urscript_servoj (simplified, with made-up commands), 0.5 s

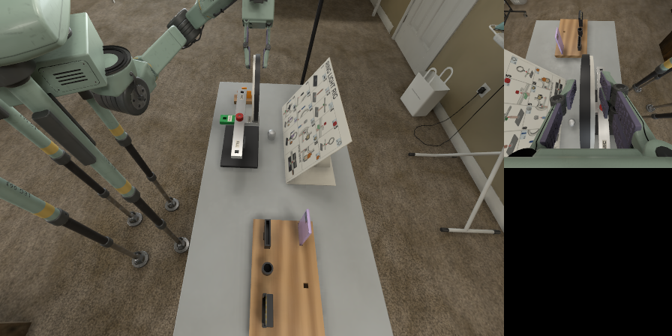R joints -51 90 52 99 43 100 46, 609 -96 1109, -29 -65 -71, -91 41 0, 36. Torso joints 618. Base. Camera 364 -641 1475, 22 50 -84, 92 -38 2
servoj([-0.8869, 1.5750, 0.9038, 1.7335, 0.7442, 1.7449, 0.8010])
rq_move(180)
set_torso([0.618])
set_base([0.000, 0.000, 0.0000])

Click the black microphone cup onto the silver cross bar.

servoj([-0.8832, 1.6606, 0.8812, 1.6584, 0.7272, 1.7992, 0.7997])
set_torso([0.616])
set_base([0.000, 0.000, 0.0001])
